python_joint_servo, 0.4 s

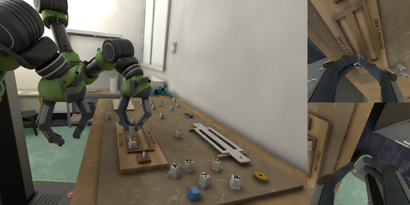R joints 24 -5 134 39 -107 131, 404 -293 895, 0 0 -100, -72 -69 0, 21, tips 0 -19 145, 12 18 146, -12 18 146. L joints -40 27 88 -8 -72 -148, 546 -193 884, -4 -25 -97, 97 -22 2, 8, tips 0 13 145, 12 -10 146, -12 -13 147. Torso joints 569. Base. Camera 596 -625 1080, 2 96 -27, 100 0 7
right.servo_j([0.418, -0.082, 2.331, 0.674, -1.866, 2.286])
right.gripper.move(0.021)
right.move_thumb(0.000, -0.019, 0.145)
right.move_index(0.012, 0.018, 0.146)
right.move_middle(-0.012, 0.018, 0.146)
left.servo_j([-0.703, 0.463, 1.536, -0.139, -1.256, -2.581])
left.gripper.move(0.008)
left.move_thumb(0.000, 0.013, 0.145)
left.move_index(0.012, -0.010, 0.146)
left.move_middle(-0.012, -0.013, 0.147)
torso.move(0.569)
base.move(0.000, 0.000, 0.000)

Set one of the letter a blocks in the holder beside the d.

right.move_thumb(0.000, -0.020, 0.145)
right.move_index(0.012, 0.019, 0.146)
right.move_middle(-0.012, 0.019, 0.146)
left.servo_j([-0.703, 0.448, 1.507, -0.140, -1.210, -2.573])
left.gripper.move(0.000)
left.move_thumb(0.000, 0.010, 0.144)
left.move_index(0.012, -0.010, 0.145)
left.move_middle(-0.012, -0.009, 0.145)
